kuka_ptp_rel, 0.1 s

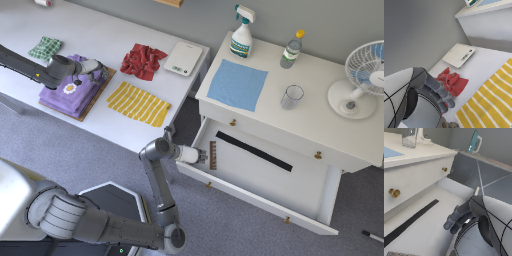R joints 7 49 -23 128 3 -111 119, 537 -448 325, 32 0 -95, 14 -99 5, 54, tips 13 16 134, 24 85 135, 7 86 136, -11 86 132. L joints 96 58 -111 122 38 -49 95, 664 116 412, 0 0 -100, -96 28 0, 24, tips 15 -31 135, 25 -70 135, 7 -71 135, -12 -71 131. Torso joints 723. Base. Camera 246 -629 1413, 33 21 -92, 42 -90 -5

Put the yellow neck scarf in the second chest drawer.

R: PTP_REL {A1 4.31, A2 1.84, A3 -3.69, A4 -0.41, A5 4.27, A6 -2.31, A7 0.68}
